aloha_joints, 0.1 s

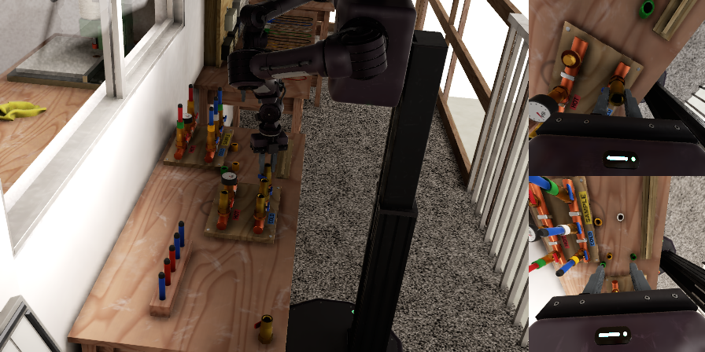R joints 78 73 -96 115 -76 -11 41, 380 -319 255, 0 0 -100, -100 -1 0, 46. L joints 74 -10 -121 84 -60 -14 -61, 295 -91 118, 0 0 -100, -92 -40 0, 25. Torso joints 933. Base. Camera 188 1592 1097, 6 -86 -51, -99 -10 6
[1.284, -0.180, -2.117, 1.470, -1.051, -0.236, -1.065, 0.23, 1.366, 1.273, -1.675, 2.015, -1.323, -0.184, 0.717, 0.42, 0.933, 0.000, 0.000, 0.000]

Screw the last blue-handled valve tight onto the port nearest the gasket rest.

[1.294, -0.191, -2.130, 1.463, -1.040, -0.219, -1.538, 0.00, 1.367, 1.273, -1.674, 2.014, -1.324, -0.183, 0.716, 0.42, 0.933, 0.000, 0.000, 0.000]
